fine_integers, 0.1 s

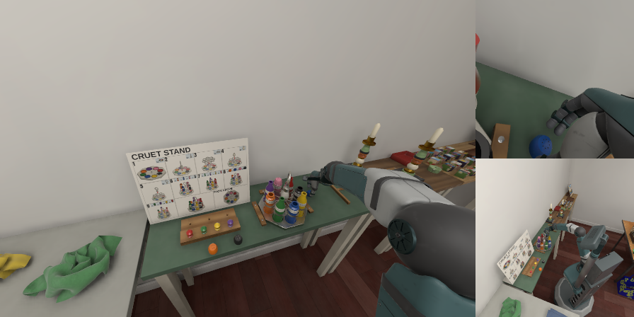R 658 156 35, 2 5 -100, 98 17 3, 40, tips 15 19 125, 24 74 126, 6 74 125. Base. Camera 19 214 570, 74 38 -55, 46 -89 0
65814,15623,3464,-20118,-23956,-806,3958,1493,1945,12475,2376,7383,12575,644,7422,12544,0,0,0

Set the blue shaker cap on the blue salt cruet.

65818,15636,1853,-20090,-23966,-835,4005,1494,1926,12476,2373,7389,12572,622,7441,12576,8,1,0
